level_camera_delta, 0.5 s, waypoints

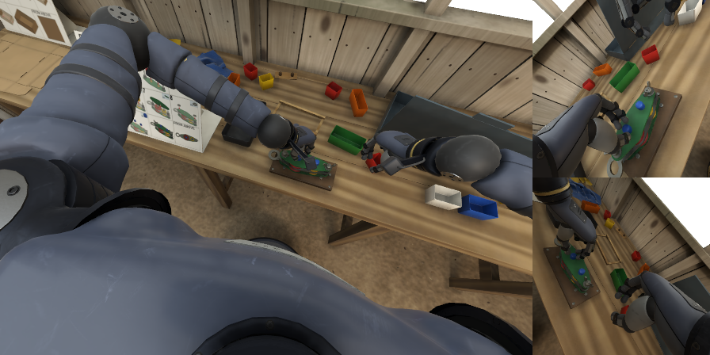R 282 469 255, 0 100 0, -18 0 98, 24, tips 15 28 125, 24 67 126, 7 66 125, -10 40 66, -21 39 60. L 106 545 323, 0 100 0, -76 0 -65, 12, tips 15 -32 124, 24 -62 125, 6 -56 122, -10 -40 65, -22 -39 59. Base. Head 20 66. Camera 1482, 0 91 41, 100 0 0

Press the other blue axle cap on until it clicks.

R500501501t500500500i500501500m500500500r500500499l500501500 L499504500500500500511t500502500i499498500m501483507r500500501l500500500
